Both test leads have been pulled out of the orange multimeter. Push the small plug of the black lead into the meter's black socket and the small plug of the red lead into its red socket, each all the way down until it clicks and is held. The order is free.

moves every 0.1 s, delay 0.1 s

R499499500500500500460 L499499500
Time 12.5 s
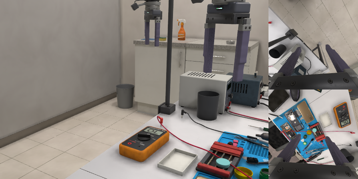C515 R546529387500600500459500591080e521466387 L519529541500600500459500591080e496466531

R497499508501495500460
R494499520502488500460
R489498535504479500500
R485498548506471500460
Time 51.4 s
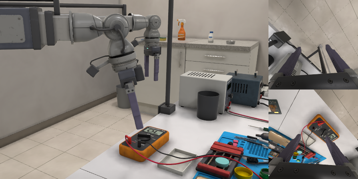C515 R502565411523597502493500600080e463504405 L519566541500600500459500591080e496504531

hold
hold
hold
hold
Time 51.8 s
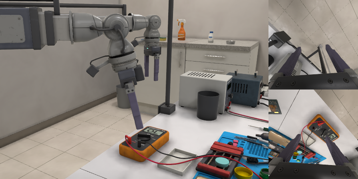C515 R502565411523597502493500600080e463504405 L519566541500600500459500591080e496504531

hold
hold
hold
hold
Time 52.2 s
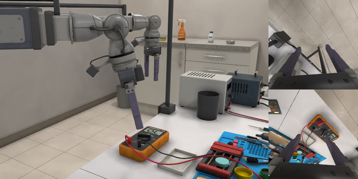C515 R502565411523597502493500600080e463504405 L519566541500600500459500591080e496504531

done
